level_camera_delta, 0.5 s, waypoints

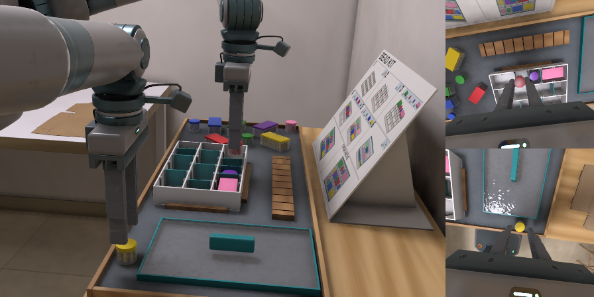R -133 371 645, 0 100 0, -10 0 -99, 45. L 38 342 964, 0 100 1, -10 1 -100, 29. Camera 1228, 1 35 94, 100 -4 0

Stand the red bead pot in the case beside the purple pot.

R500500501 L495506494499500500471
